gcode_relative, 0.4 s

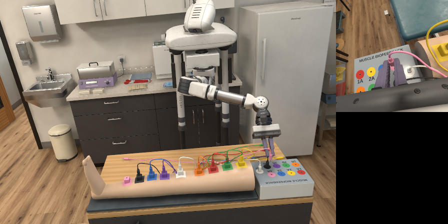R 895 195 1032, 70 0 -71, -4 -100 -3, 11. Base. Camera 1872 -174 1712, -91 -4 -42, 0 100 -9

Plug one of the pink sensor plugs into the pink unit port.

G91 G1 X11.8 Y-0.7 Z-33.8 A-1.4 B-1.7 C1.5 S0.0
